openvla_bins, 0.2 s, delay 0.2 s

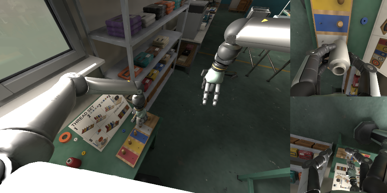R 335 -35 599, 1 64 77, -16 76 -63, 34, tips 0 -27 145, 23 103 129, 0 25 147, -23 102 130. L -40 171 796, -1 66 75, -87 -38 33, 40, tips 0 30 145, 23 -15 146, 0 -28 146, -23 -18 147. Base. Camera 1648, 0 -66 -75

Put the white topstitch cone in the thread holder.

128 128 128 128 128 128 68 128 128 128 128 128 128 128 128 128 128 128 128 128 131 131 128 128 128 51 128 128 128 128 128 128 128 128 128 128 128 128 128 128 128
